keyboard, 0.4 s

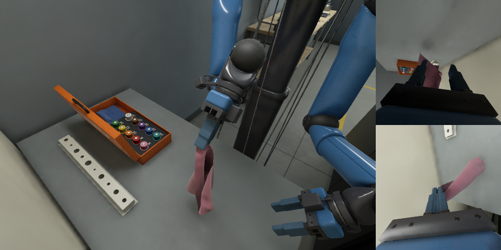R 48 333 289, -41 76 -50, 49 65 59, 2. L 254 489 175, -67 73 11, -32 -15 -93, 54. Base. Camera 701, 3 69 73, 100 -4 0

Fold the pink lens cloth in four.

R> a2 r16 w1 k2 j2 x2 L> a11 f24 w11 i8 q2 j7 z4
